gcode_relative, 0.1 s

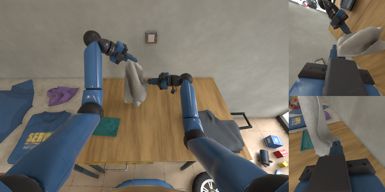R 687 -36 1067, 34 85 -40, 94 -30 17, 2. L 687 55 1226, 18 -76 -63, -20 59 -78, 6. Base. Head 0 52. Camera 106 0 1656, 62 0 -78, 0 -100 0

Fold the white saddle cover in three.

T1 G91 G1 X1.7 Y-7.0 Z6.5 A-2.4 B-0.7 C-0.9 S0.3
T2 G91 G1 X1.8 Y0.7 Z-2.8 A0.2 B0.0 C0.8 S2.5
